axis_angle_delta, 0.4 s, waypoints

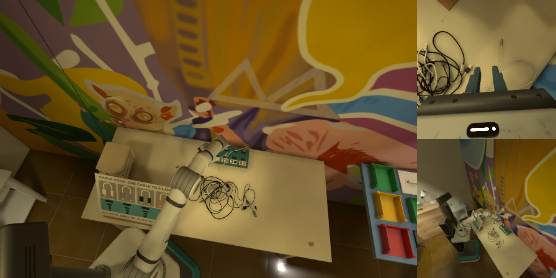R 638 172 895, -33 30 -89, 30 93 21, 22. Base. Camera 173 -166 2194, 41 26 -87, 62 -78 6

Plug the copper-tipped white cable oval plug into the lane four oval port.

position: -4.3 7.9 -7.6; rotation: 0.10 0.84 -0.53 25.5
base: 0.0 0.0 0.0
